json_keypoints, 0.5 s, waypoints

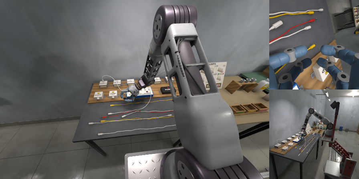R 706 227 129, -11 77 -63, 28 63 73, 22, tips 18 -19 131, 18 19 130, -18 13 147, -18 -13 147. Base. Head -6 45. Camera 231 182 692, 71 -7 -70, -10 -100 0
{"arm": {"points": [718.6, 133.9, 204.6, 700.1, 213.3, 114.1, 711.7, 239.8, 144.8], "thumb": [18.4, -19.1, 130.8], "index": [18.4, 19.0, 130.4], "middle": [-18.4, 13.2, 146.8], "ring": [-18.4, -13.3, 146.6]}, "base": [0.0, 0.0, 0.000], "head": [-0.100, 0.780]}

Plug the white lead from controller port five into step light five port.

{"arm": {"points": [687.1, 174.9, 178.5, 661.3, 266.1, 101.9, 693.5, 283.4, 123.4], "thumb": [18.4, -19.3, 130.8], "index": [18.4, 19.6, 130.5], "middle": [-18.4, 13.1, 146.8], "ring": [-18.4, -13.2, 146.7]}, "head": [-0.101, 0.780]}
